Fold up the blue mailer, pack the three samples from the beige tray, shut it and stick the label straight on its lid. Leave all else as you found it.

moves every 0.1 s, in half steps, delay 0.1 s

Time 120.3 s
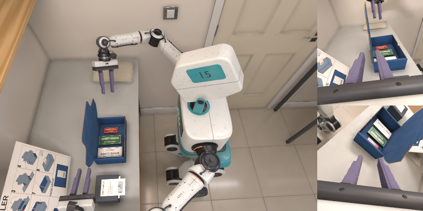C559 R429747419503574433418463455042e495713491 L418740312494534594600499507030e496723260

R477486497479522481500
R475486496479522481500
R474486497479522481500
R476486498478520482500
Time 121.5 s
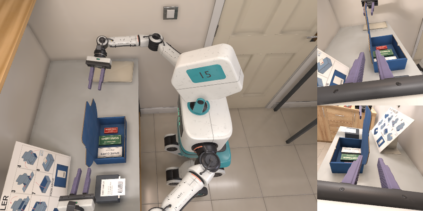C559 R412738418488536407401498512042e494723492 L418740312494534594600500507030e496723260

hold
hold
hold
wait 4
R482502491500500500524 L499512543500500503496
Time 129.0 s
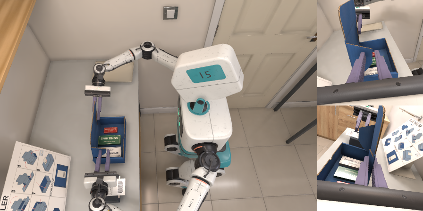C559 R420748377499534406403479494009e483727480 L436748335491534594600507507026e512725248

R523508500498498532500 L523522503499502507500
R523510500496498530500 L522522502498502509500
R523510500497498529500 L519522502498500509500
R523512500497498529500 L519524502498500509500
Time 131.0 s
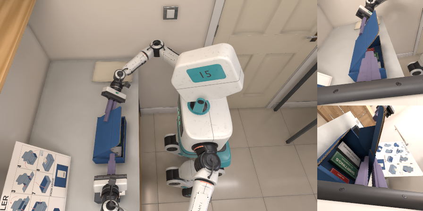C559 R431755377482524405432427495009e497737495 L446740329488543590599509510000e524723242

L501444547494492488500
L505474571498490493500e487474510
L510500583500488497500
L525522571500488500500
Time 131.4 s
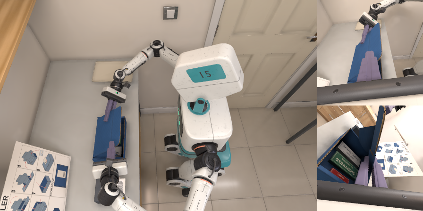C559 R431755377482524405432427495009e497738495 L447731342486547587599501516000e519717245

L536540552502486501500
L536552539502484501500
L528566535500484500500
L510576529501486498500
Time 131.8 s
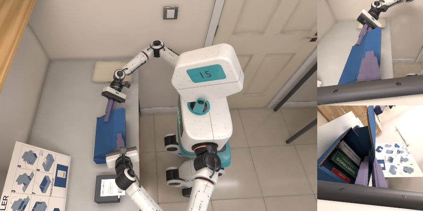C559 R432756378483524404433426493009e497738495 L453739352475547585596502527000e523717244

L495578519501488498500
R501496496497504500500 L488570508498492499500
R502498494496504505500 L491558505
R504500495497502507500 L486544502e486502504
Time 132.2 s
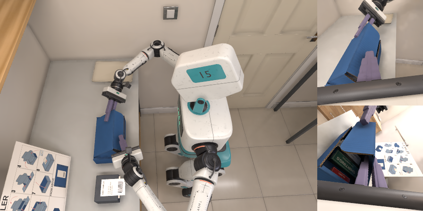C559 R432756378481524405434425494009e497738495 L452753356468546583594502535000e523720243

R505502497495500509500 L486534499
R505500497 L490522500
R504496498497498500500
R504496498
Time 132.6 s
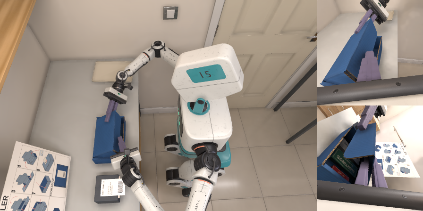C559 R432757378479522405439421495009e499740496 L450758356468546583594501535000e521721244

L497506497
L497506497
R504496498497498500500 L493510499500498500500
R505498497497498503500 L492514501
R510506498497498513500 L497524500498498499500
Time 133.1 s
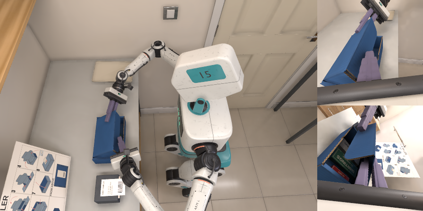C559 R432757378479522405439421495009e499740496 L449758356468546583594501535000e521721244

R512512497497498520500 L503532500
R512514497497498523500 L506532499
R512514497497496523500 L504530498
R511514499497496520500 L504524498
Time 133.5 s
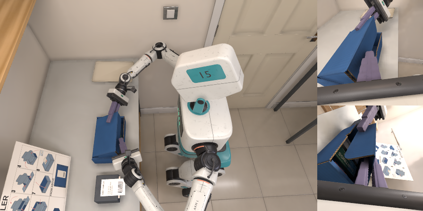C559 R434760378475518405452412496009e501744497 L451764357468547582593501536000e520722244

R511512499496498517500 L504518498
R512514497498496519500 L506512499500498500500
R512518497498496519500 L508500499
R508514496497496513500 L507460498
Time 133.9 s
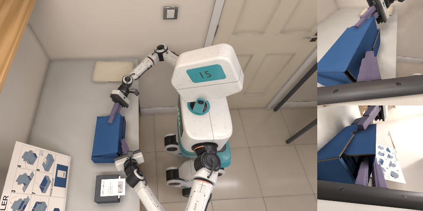C559 R435762378473513405465406497009e504750498 L453767357468547582593500536000e521723244

R507508498 L501426498497500500500
L478434498491504498500
L456460498487510494500
L448492497487510494500e448476530
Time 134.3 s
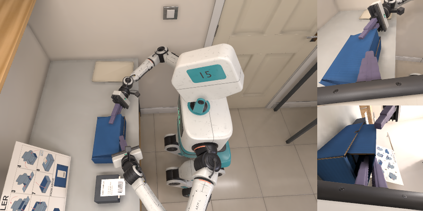C559 R435763378473511404468405498009e505753497 L451755356471551581594501534000e521719244

R509506495 L453514498490506500500e459482526
L470514499496502502500e475496516
L485506503
L492502504
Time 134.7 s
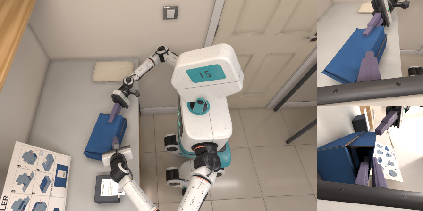C559 R434764379470511405468405499009e506752498 L444757355476558578596500529000e513715249

hold
L495502503500500503500
L495498503
L496484502
L493470502
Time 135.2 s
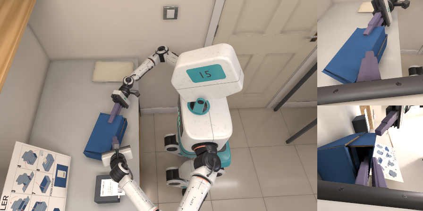C559 R434764379471511405468405499009e506752498 L444757355476558578596500529000e513715249

L475478503502506501500
L460498501500512500500
L462516503502510501500
L476526504502506501500
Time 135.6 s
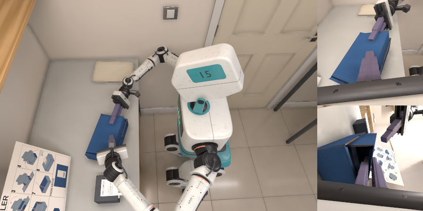C559 R436764378474511404468405498009e505753497 L439753356479558579597501525000e508715252

L488520503
hold
hold
hold
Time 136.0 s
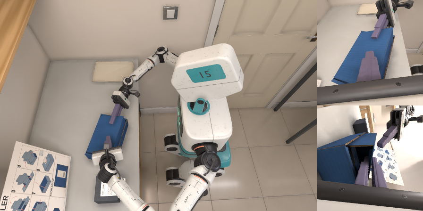C559 R436764378474511404468405498009e505753497 L435756356481557580597501522000e505717253

R500500500502500501510 L503500497500498500500
R500500503502500501509 L507502495
R505498522 L508502493500496500500
R512494546 L508502493
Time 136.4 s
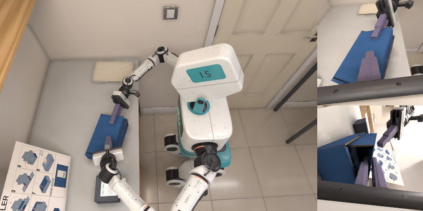C559 R436764378474511404468405497019e505753497 L436756356480557580597501523000e506717253

R519490566
R521490579e557474538 L504508498
R524488591e564466539 L511524496
R524488591e563466533 L519542495
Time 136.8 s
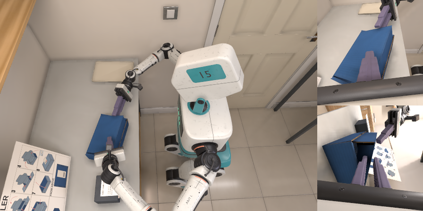C559 R440762391474512404469405497018e515749504 L437757355479557580597501525000e508717252

R517492555e539478518 L521548496
R506498518e512496504 L515548497
L508540496
R498502499 L504520498
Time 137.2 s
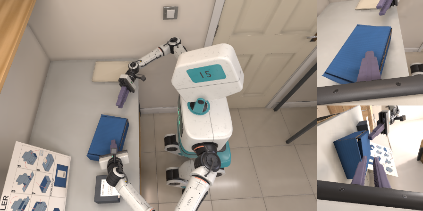C559 R443760404474512404469405497018e524744509 L441766354479557580597501525000e510721250

L500472500
L499434502e503470503
L500444500
L500480500
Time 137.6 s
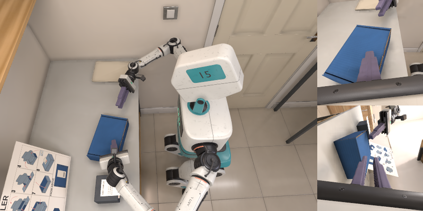C559 R443761404474512404469405497018e524745509 L441762354479557579597501525000e511719250

hold
hold
B499500501
B494500509
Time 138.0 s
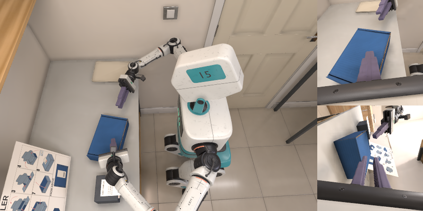C559 R443761404474512404469405497018e524745509 L441759354479557579597501525000e511718250

B484500523
B473499539
R503498497 L504498498 B464498552
L503498497500498500500 B458498561
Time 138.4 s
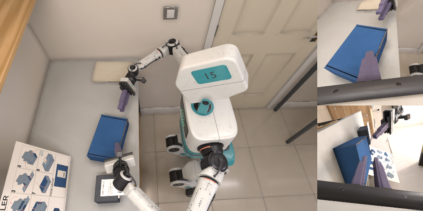C559 R448761396481512403469405495018e522745506 L449759346474557578595501531000e526718247

B454497566
B454497567
B457497564
R500500500 B462498556
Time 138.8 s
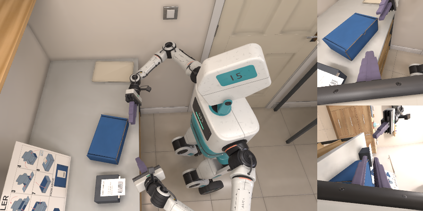C559 R466761376500512401470405489018e516745498 L478759327459557571587501550000e572718245

B470499544
R499500502 B480499529
R496502502 L496502502 B492500513
hold
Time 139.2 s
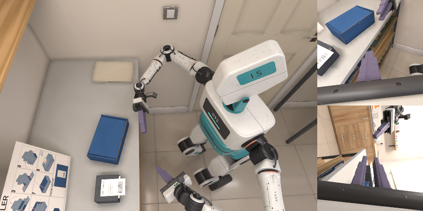C559 R482760364515512402472405485018e513745492 L500759317449557564578501562000e605718250

R496502502
hold
hold
hold
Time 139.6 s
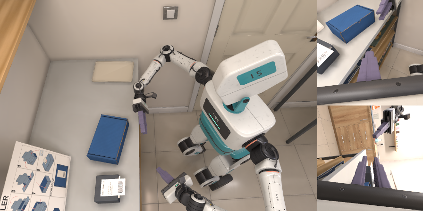C559 R481761364514512402472405485018e513745492 L499759317449557564579501562000e604718249

R482498509508510491482 L489508494489500507532
R465496518515518481500 L479516488480500512500
R460496521518520478500 L477518487476500514500
R458496520518520478500 L476518486476500514500
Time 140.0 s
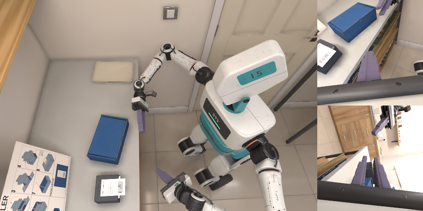C559 R477760366509516402465408482017e514742494 L497761316446559560579509561000e603717250

R461496520518520478500 L476518486476498514500
R460496521518520478500 L476514486474498513500
R461496523518522478500 L477512484474500513500
R461496523519522477500 L477510484476500514500
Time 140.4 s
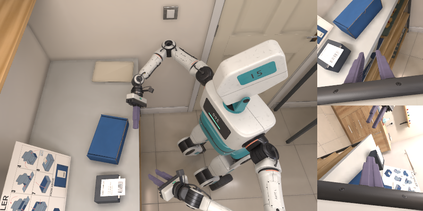C559 R468759371498529404447419477000e515737495 L491765313440564548576529558032e601714251

R461496523519520477500 L477510484477498512500
R461498523518520478500 L476506486476498514500e483472512
R461498523516522477500 L474504484476500514500e483472512
R461496523516522477500 L475500483476500514500
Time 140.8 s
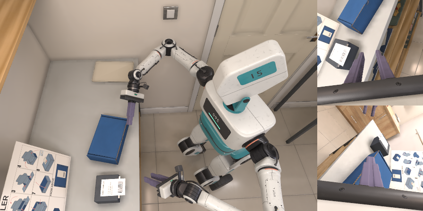C559 R459758376489543411430433476000e514734494 L486767310433565536572547551032e598709253

R461496523518522478500 L475498483476498514500
R463496524518522478500 L476496486476498514500
R464496525518522478500 L477494487474500513500
R464496525518520478500 L477494487474500513500
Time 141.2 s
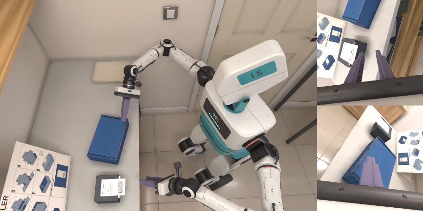C559 R451758381484557419416449481000e510733491 L481766306426563523566563541032e594705255

R464496522518520478500 L476490486476498514500
R464496522518522478500 L477488487476500514500
R466496524518522478500 L479486488476500514500
R464496525518520478500 L479484488476498514500
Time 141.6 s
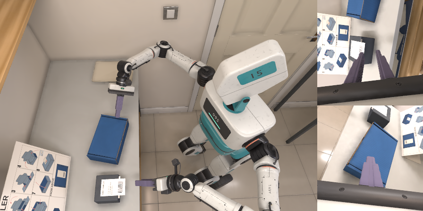C559 R443757386482570431406466490000e504731485 L476764303420558512559576528032e590706255

R464496525520520478500 L479482488476500514500
R467496525519520479500 L479482491477500512500e484498507
R468494523518520478500e474472456 L481486492477498512500e481500508
R466496526518522478500 L482494493476500514500e481512505
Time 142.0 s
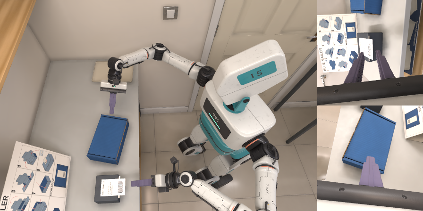C559 R435756392486582444401484501000e497727476 L471761301414551502551585513032e587707257

R466494524519522479500 L485526496484500510500e480530499
R470494522518518481500 L493552497491500505500e483540496
R482496513512512489500 L497538497
L500512500499500502500
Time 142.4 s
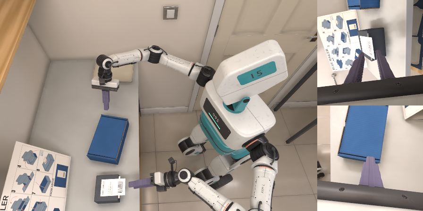C559 R428754397493590457401499515000e492720464 L468766300410544495544590502032e583712257

hold
hold
hold
hold
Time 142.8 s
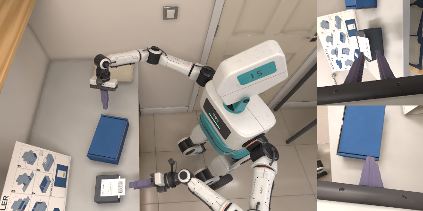C559 R427754398493591459401500517000e491720463 L468767300410544495544590501032e582714257

L498500499
R498500499 L496500499
L497500500
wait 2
L476506498
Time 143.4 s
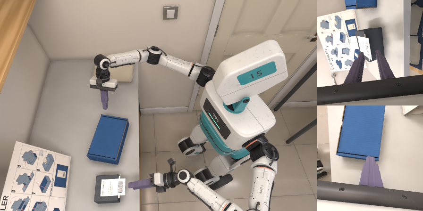C559 R427754398493591459401500517000e491720463 L467767300410544495544590501032e582713257

L454512496
L456512498
L467504499
L473500499
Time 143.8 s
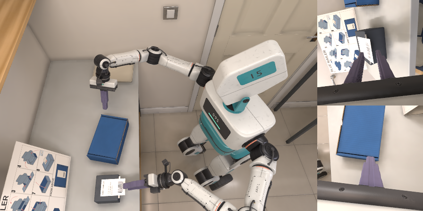C559 R427754398493591459401500517000e491720463 L459769299410544495544590501032e576715260

L476500498e483496512
L484502500e488494508
hold
hold
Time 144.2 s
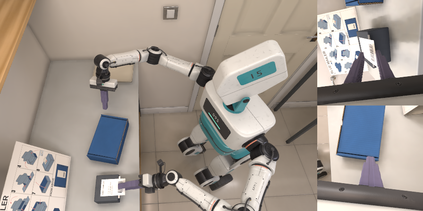C559 R427754398493591459401500517000e491719463 L455769299410544495544590501032e573714262

hold
L500500500500500500468
hold
hold
hold
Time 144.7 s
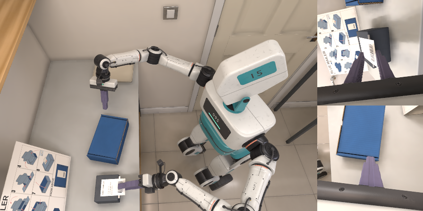C559 R427754398493591459401500517000e491719463 L455769299410544495544590501032e573714262

hold
hold
hold
hold
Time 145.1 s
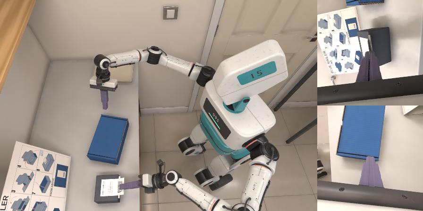C559 R427754398493591459401500517000e491719463 L455769299410543495543590502000e573715261

L506488499
L510472500
L519452502
L518446507
L506450531500502500500
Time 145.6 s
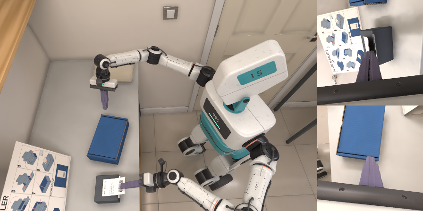C559 R427754398493591459401500517000e491719463 L457762299410544495544590501000e577709261

L496454559500506497500e483456527
L483464581500508497500e465458541
L473476594500510497500e451472548
L470486599500510497500e447480553
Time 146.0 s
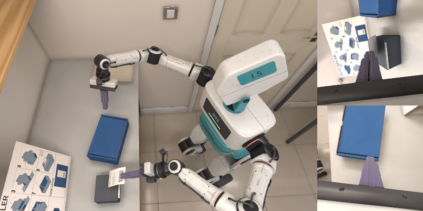C559 R427754398493591459401500517000e491720463 L456754311411545498545589500000e572702266

L470488599500510497500e449482557
L471492600500512497500e450488560
L471498600500512497500
L470504599501510496500
